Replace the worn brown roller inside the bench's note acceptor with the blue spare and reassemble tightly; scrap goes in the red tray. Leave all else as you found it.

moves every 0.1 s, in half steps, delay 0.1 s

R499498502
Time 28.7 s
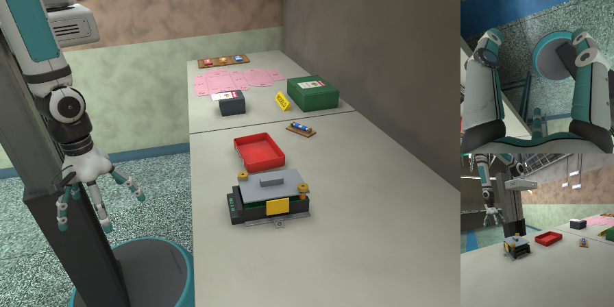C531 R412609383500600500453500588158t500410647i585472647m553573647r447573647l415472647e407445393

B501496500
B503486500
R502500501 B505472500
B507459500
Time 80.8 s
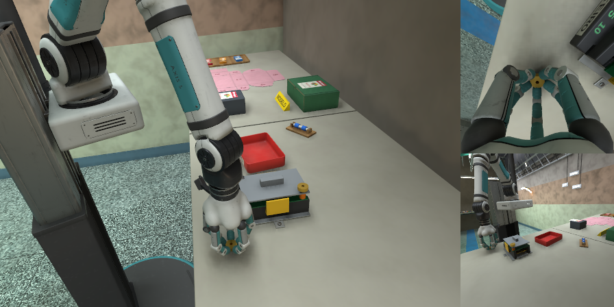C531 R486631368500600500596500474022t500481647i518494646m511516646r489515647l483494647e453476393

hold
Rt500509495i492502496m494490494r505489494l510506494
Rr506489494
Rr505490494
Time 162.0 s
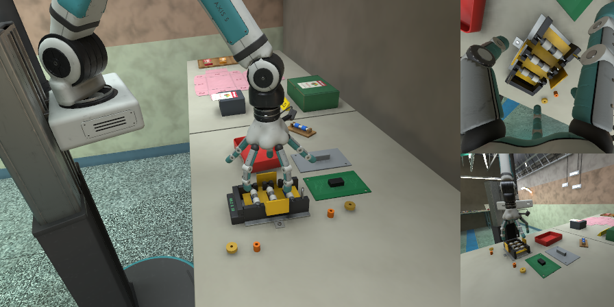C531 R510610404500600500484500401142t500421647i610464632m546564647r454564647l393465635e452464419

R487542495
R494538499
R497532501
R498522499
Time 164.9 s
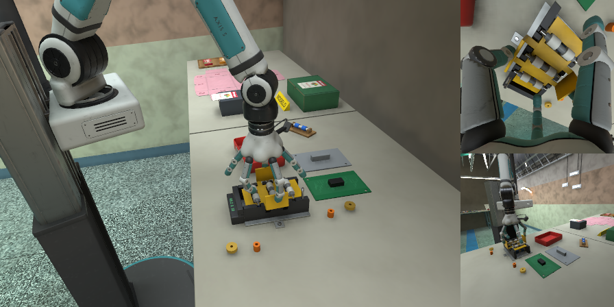C531 R508614404500600500483500401101t500435646i599468640m539559646r477532644l403468642e455466418

R499442497m488471498l503501501
R506444485l503501502
R513450466l504501502
R523478440
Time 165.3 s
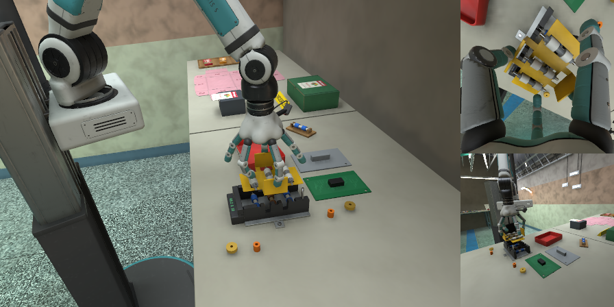C531 R509602402500600500483500402101t500435646i596469642m538559646r477532644l407470643e447460419

R532508417
R538524407m489470498l501501500
R539528405
R535528408
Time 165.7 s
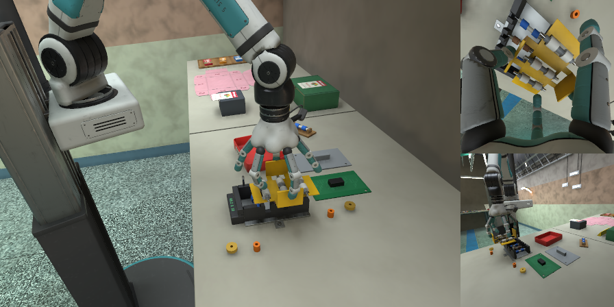C531 R515602386500600501483501402101t500435646i596469642m538559646r477532644l410470645e451465412

R534528409m490471498l501500500
R532534413
R530542421
R520552445
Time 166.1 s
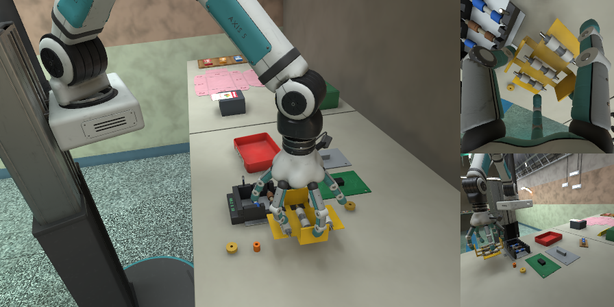C531 R523609366500600501483501402101t500435646i596469642m539559646r477532644l411471645e459476401

R509556471
R503546490
R498532499
R497514501
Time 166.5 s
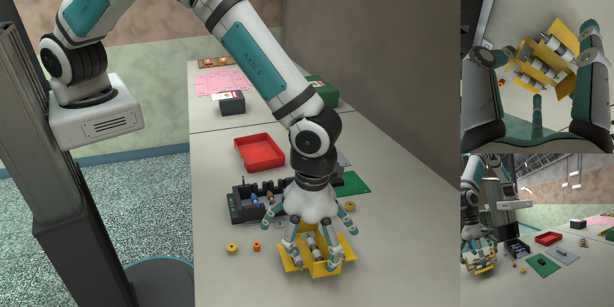C531 R527621358499600501483501402101t500435646i596469642m540559646r477532644l412471645e464487394

R497502501
hold
hold
R497506501
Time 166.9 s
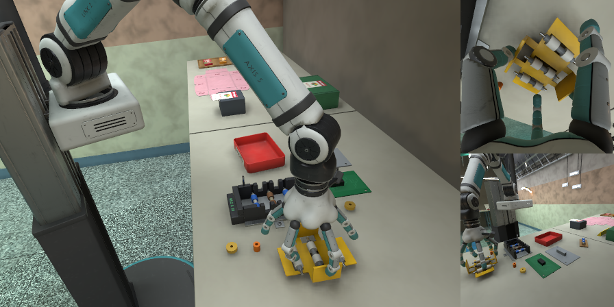C531 R527623358500600500483500402101t500435646i596469642m540559646r477532644l412471645e465488394

R497514501
R497516501
R497514501
R497508501
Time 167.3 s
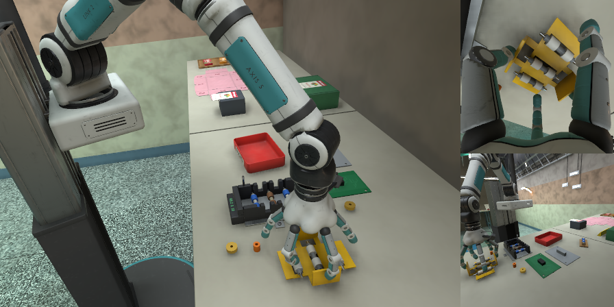C531 R527627358500600500483500402101t500435646i596469642m540559646r477532644l412471645e466490393

hold
hold
R497498501t500515499m489479499
Rt500505500m497493501
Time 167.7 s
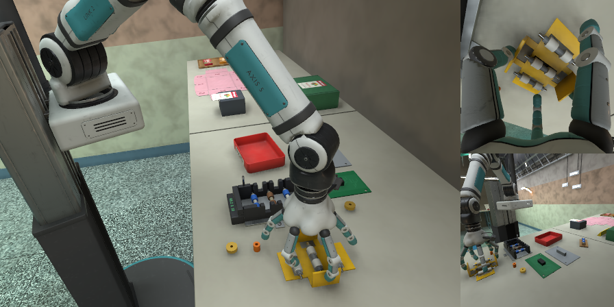C531 R527627358500600500483500402101t500435646i596469642m540559646r477532644l412471645e466491393

Rt500499500m501500500
Rm501500500r499501500
Rt500499500m501500500
Rr499502500
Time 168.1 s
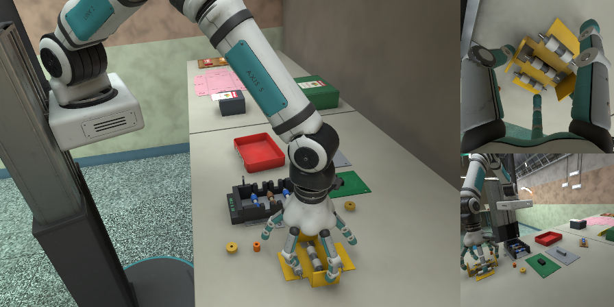C531 R527627358500600500483500402105t500433646i596469642m541561646r476533644l412471645e466491393

Rt500497500i501500499m502502500r498504500l498499499
Rt500494500i506498496m505504500r494509501l491497495
Rt500491500i510497493m507507500r489514502l487496493
Rt500490500i511496492m508507500r486518502l483495490
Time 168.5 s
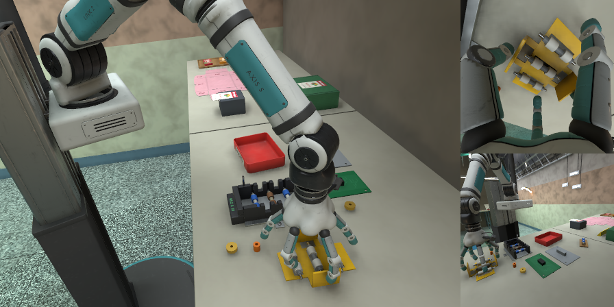C531 R527627358500600500483500402114t500429646i599468641m544563646r473538645l407470643e466491393

Rt500490500i509497493m507508500r485520501l487496492
Rt500494500i508497493m504504500r487518500l490497492
Rt500499500i506498495l493498494
Rt500502500m499498500
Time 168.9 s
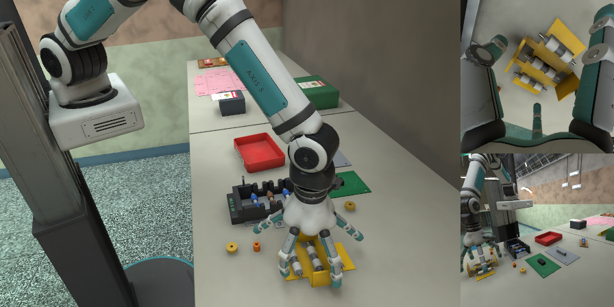C531 R527627358500600500483500402147t500418646i610464632m552572646r456560647l392465633e466491393

R499496502
R499480502t500501500i501500499m498497500l498499498
R497462501
R497458501m498498500
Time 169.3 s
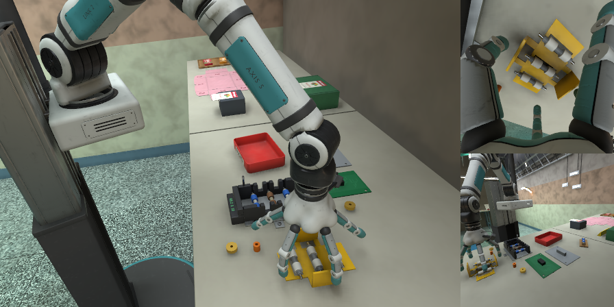C531 R527625358500600500483500402146t500421646i611464631m550569646r454564647l388464630e466490394

R497466501i502499498m499498500
R497480501m498498500
Rm498498500
Ri501500499m498498500
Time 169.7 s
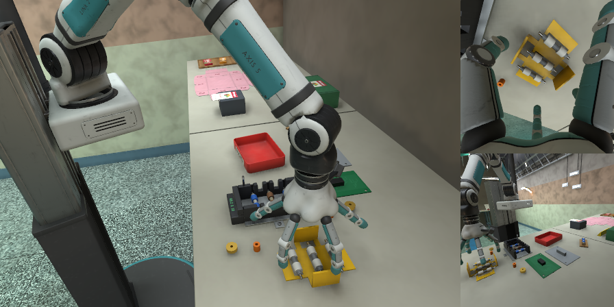C531 R527619358500600500483500402143t500421647i613463629m547566646r454564647l387463629e464485395

Rm499498500
R497496501t500501500m499498500r501499500
R496488503t500504500m497496500r503496500
R497482505t500508500m496494500r505493500
R495478513500506500500t500510500m494492500r506491500
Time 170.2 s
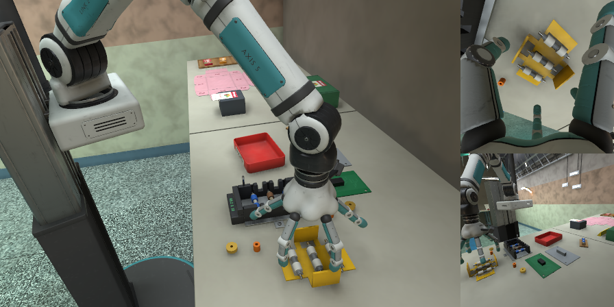C531 R527618358500600500483500402137t500423647i611464631m545562646r455562647l387463629e463485395

R492480520500512500500t500509500m494491500r507490500
R490484528500522500500t500507500m493490500r507490500
R488490536500532500500t500505500m493490500r507490500
R486490544500538500500t500505500m493490500r507491500
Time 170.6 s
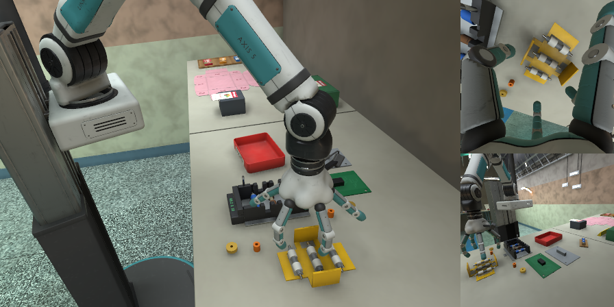C531 R525615363500600500470500405113t500434647i611464631m538552646r463550647l387463629e462481398

R482490552500540500500t500506500m493490500r507491500
R481488558500544500500t500508500m493490500r507490500
R480488560500546500500t500508500m493490500r507490500
R481486562500548500500t500508500m493490500r507490500
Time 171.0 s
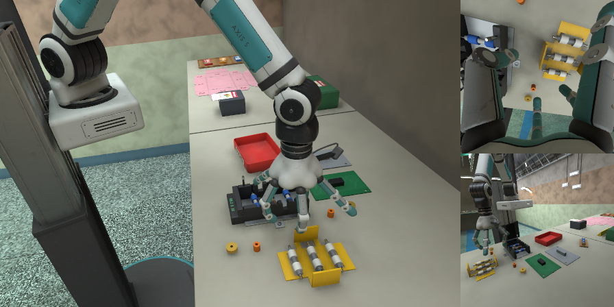C531 R522613374500600500442500419090t500441647i611464631m530541646r471540647l387463629e460476403

R481488562500548500500t500509500m493491500r507490500
R481488562500548500500t500510500m493491500r507490500
R479488561501548498500t500511500m493491500r507490500
R479488561503548499500t500512500m493491500r507490500
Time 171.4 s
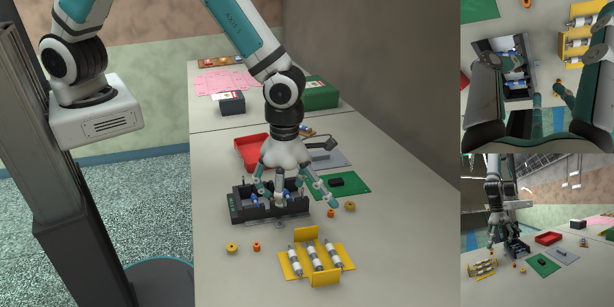C531 R518610388500600499416500445064t500452647i611464631m522530646r479528647l387463629e457470410

R480490560502548501500t500512500m493490500r507490500
R484496552500548500500t500512500m493491500r504496500
R486504544500544500500t500511500m497496500r504496500
R488522532502528501500t500511500m497496500r502497500
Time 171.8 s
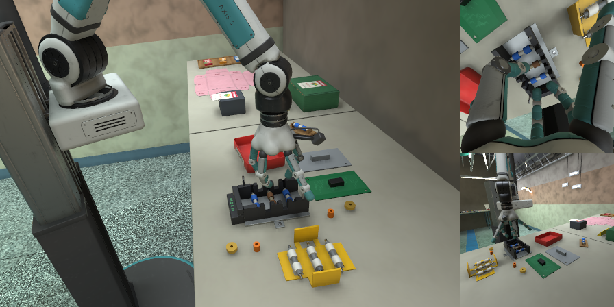C531 R515609400500600499402500478039t500467647i611464631m514520647r486520647l387463629e454466416

R491536522t500506500m500499500r501499500
R494542511t500503498i500500499m497495498r503495498l502501502
R498542504t500501500i502499498m499499500r501499500l500500501
R498536499t500504500i502499498
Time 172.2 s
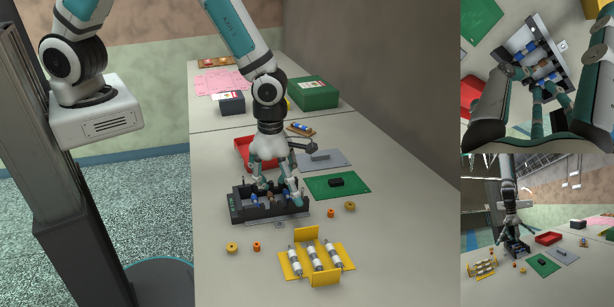C531 R514617404500600500401500486028t500475646i610464632m512517646r488516646l388463629e458469418

R498528499t500503499i502499498m499499499r501499499l501500500
R498520499t500506497i499500501m497495497r503496497l503501503
R497514501t500501500i501500499m501500500r499501500l499500499
R497506501t500501500m500499500r500499500
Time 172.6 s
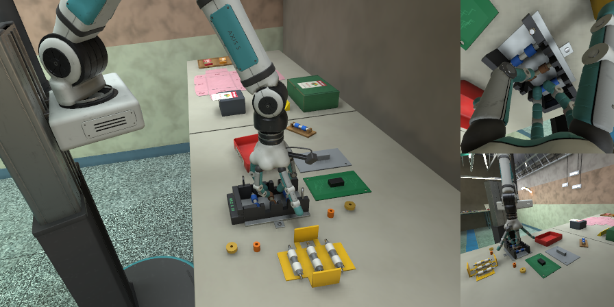C531 R514624404500600500401500486021t500480644i611464631m510514645r490514645l391464632e463474417

Rt500503499i499500500m499498499r501498499l499500499
R498498499t500505498i495501504m497496498r503496498l504501503
Ri493502506l507502505
R498502499i494502504l506502505
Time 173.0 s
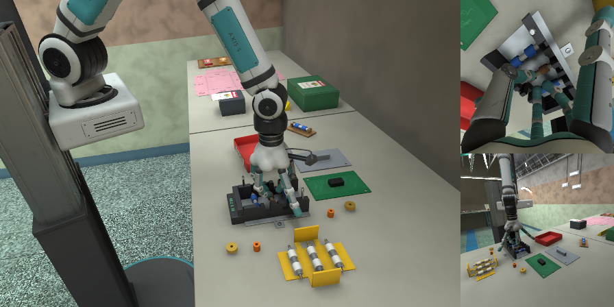C531 R514624404500600500401500486017t500483644i606465635m509513644r491513644l394465635e463474417

R496516498t500496503i508498493m503505503r497505503l491497492
R496528498t500495503i509497492r496505503
R498532499498500499500l490497492
R498528499i505499496
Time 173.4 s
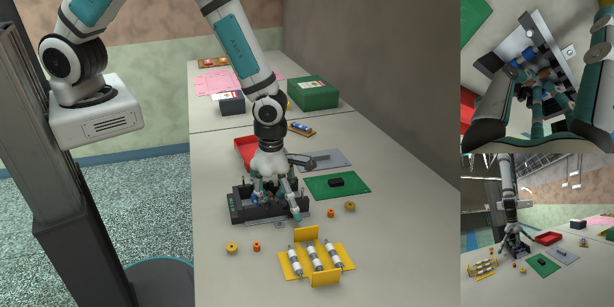C531 R513628404500600500401500486023t500480646i610464632m511516646r489516646l390464632e465476416

R498514499l498499498
Ri501500499
R498498499
hold
Rt500503501m499498500r502498500
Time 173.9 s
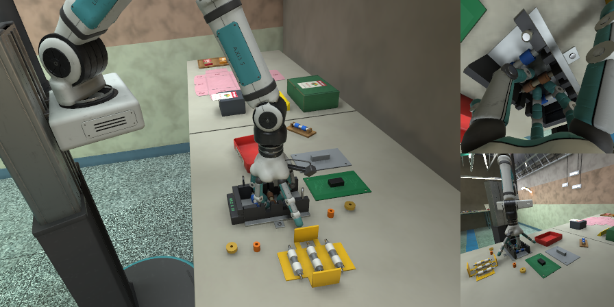C531 R514632404500600500401500486026t500479646i612464629m512517647r488517647l387463629e467479416

Rt500504500
hold
Rt500504500
Rt500504500
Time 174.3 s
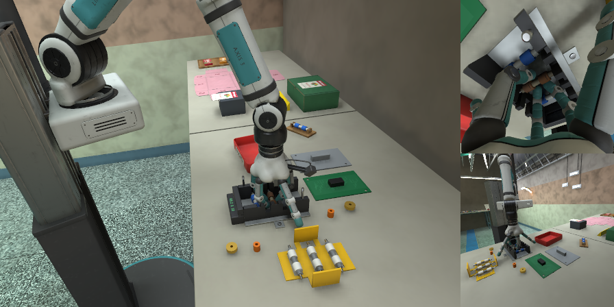C531 R514632404500600499401500486021t500483647i613464629m511515647r489515647l387463629e467479416

Rt500504500
Rt500504499
Rt500504499r500499499
Rt500504499
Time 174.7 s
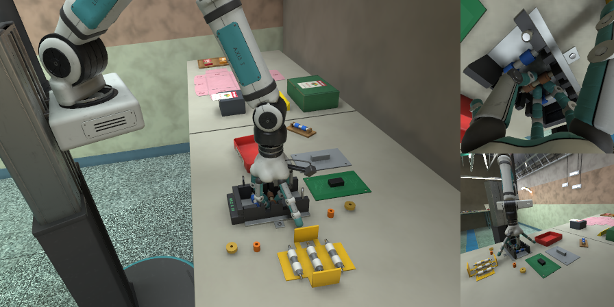C531 R514632404500600499401500486018t500487647i613464629m511515647r489515647l387463629e467479416

Rt500504499m499499499
Rt500504499
Rm498497498r500498499
Rt500504499r500497499
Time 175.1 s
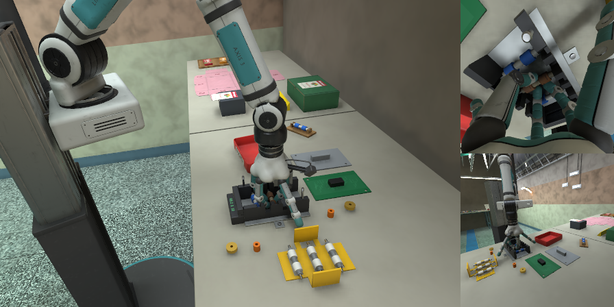C531 R514632404500600499401500486017t500489647i613464629m511516647r489516647l387463629e467479416

R497494501m499496498r501496499
R497480501t500504499
R497464501
R497450501
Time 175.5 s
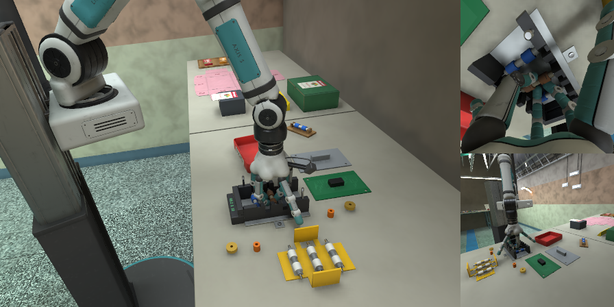C531 R514629404500600499401500486017t500488648i613464629m511515646r489515647l387463629e466478416

R496444503
R497440514500498500500
R497442532500490500500
R493460560502466501500
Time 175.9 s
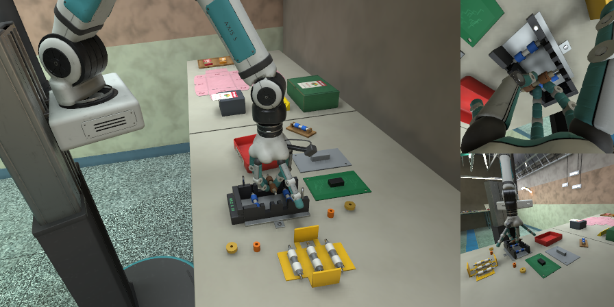C531 R514617406501600499401501485017t500488648i613464629m511515646r489515647l387463629e459470418

R492480584502444501500
R491492599500436500500
R491496604500436500500
R490498605500436500500
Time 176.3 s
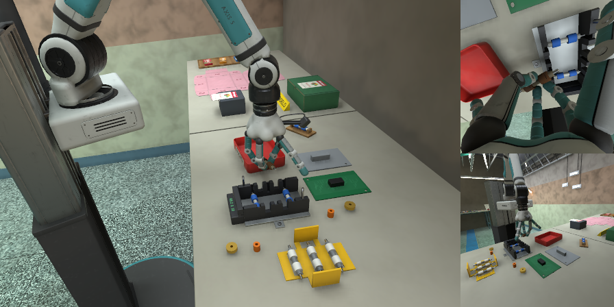C531 R512613425500600499415500447017t500488648i613464629m511515646r489515647l387463629e456466427

R490496605500438500500
R490496605502438501500
R491496604502438501500
R493498600502434501500
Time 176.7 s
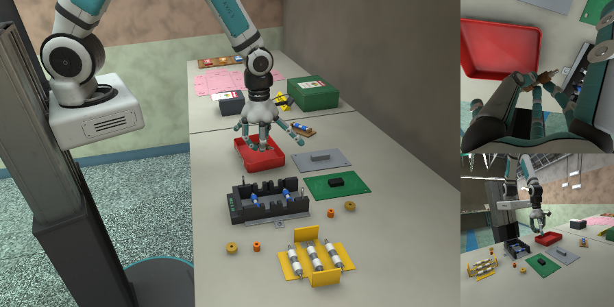C531 R510613448500600499450499414017t500488648i613464629m511515646r489515647l387463629e455465439

R493502591502436501500
R493520569503456499500
R495536545503480499500
R497540523502494501500
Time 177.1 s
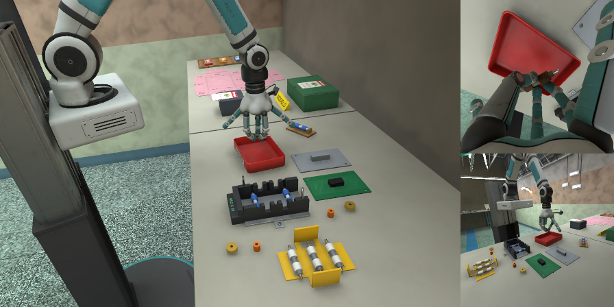C531 R509616466500600499486500401017t500488648i613464629m511515646r489515647l387463629e455467449

R498532508
R498516499
R500504496501500498500
hold
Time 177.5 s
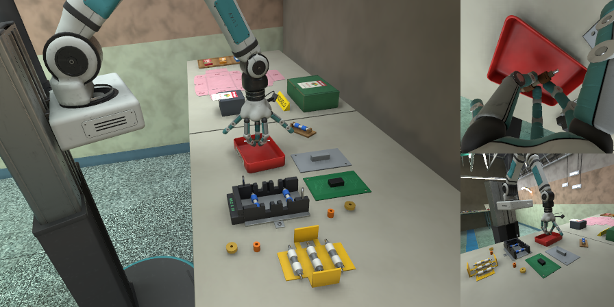C531 R509622468500600500488500401017t500488648i613464629m511515646r489515647l387463629e459471452

hold
R498498499
hold
R498504499
R501518498
R502532496
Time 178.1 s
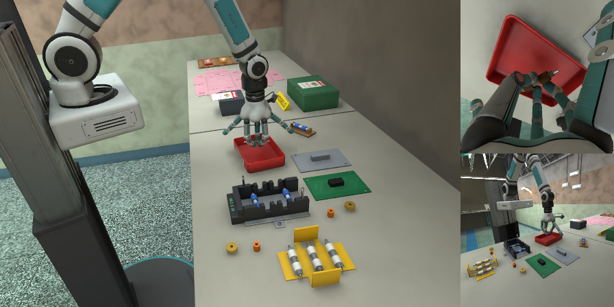C531 R509623468500600500488500401017t500488648i613464629m511515646r489515647l387463629e459472452

R499540497
R499538497
R498528499
R498516499
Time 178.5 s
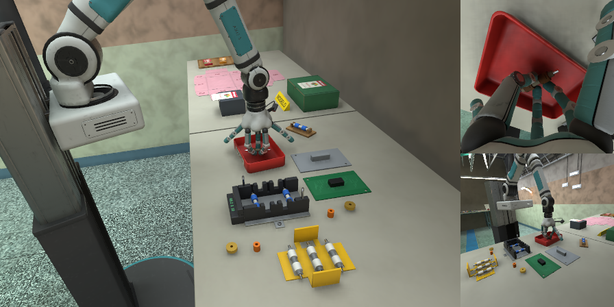C531 R509632468500600500488500401017t500488648i613464629m511515646r489515647l387463629e465478453

R498506499
R499500497
hold
hold
hold
